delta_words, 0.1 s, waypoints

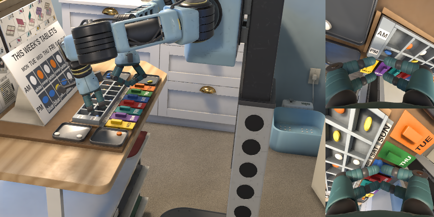R -94 660 1532, 9 96 -25, 95 -1 30, 1, tips 19 -7 110, 19 10 110, -19 7 108, -19 -7 109. L -176 658 1342, 32 94 8, -22 0 97, 13, tips 19 15 109, 19 -15 109, -19 -14 109, -19 14 109. Base. Camera 1492, 2 43 90, 100 -3 0

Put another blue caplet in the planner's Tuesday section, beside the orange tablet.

R left 22 up 1 near 90 tipnear 1 cw 14 close 1t500502499i500498498m500500500r500500500 L left 9 near 53 tipnear 1 cw 26 tipright 2t500500501i500500500m500500500r500500500 B501500500
